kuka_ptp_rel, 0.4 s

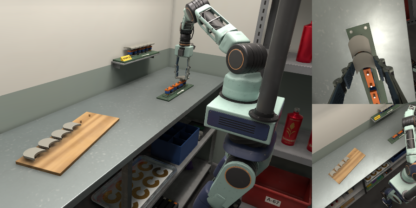R joints 30 62 -33 60 32 66 29, 484 -466 89, 0 -1 -100, -100 0 0, 55. Torso joints 419. Base. Camera -156 963 531, 46 -80 -38, -86 -51 6

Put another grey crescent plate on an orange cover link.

PTP_REL {A1 0.30, A2 1.48, A3 0.54, A4 -0.21, A5 0.31, A6 -1.27, A7 -0.09}
GRIP(43.8)
